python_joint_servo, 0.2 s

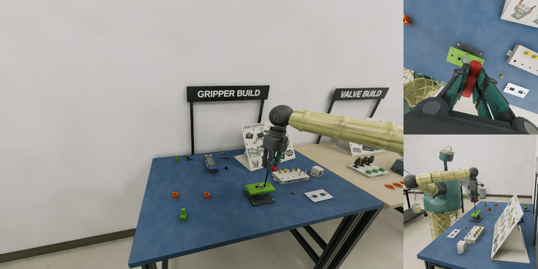R joints 129 61 65 112 -69 -93 -148, 648 -332 189, -1 1 -100, 26 -97 -1, 19. Torso joints 524. Base. Camera 143 -4 559, 92 -3 -39, -3 -100 0
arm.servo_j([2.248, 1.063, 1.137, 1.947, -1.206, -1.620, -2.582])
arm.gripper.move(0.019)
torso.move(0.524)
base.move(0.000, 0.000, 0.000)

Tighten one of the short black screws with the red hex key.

arm.servo_j([2.245, 1.064, 1.133, 1.950, -1.210, -1.615, -2.581])
arm.gripper.move(0.000)
